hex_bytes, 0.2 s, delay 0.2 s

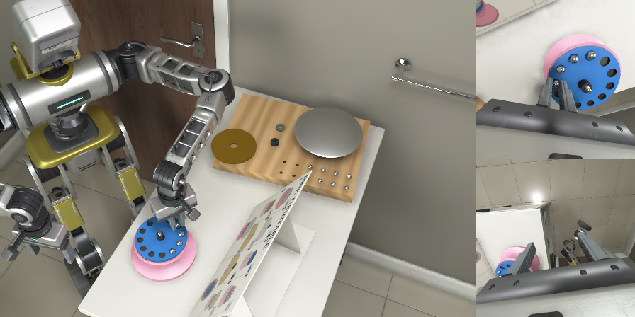R -456 1135 638, 0 100 0, -97 0 25, 82. L -172 1215 776, 0 100 0, -87 0 -50, 14. Base. Camera 1307, -1 77 64, 100 1 0

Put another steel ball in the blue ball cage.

8008008008008008004038007FF7F4800800800BB9800800800
